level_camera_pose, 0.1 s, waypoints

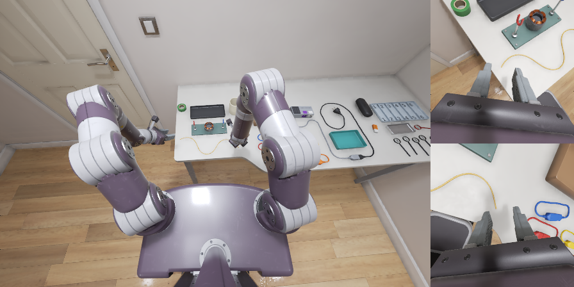R 130 745 432, 13 90 41, 73 -37 57, 40. L -254 737 464, 40 74 54, 78 3 -63, 40. Camera 859, 0 88 48, 100 0 0
R532686358513590541573463557040 L437684366540574554578503437040

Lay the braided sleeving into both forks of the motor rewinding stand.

R529688365511595529575473560040 L442686370540574554578503437040
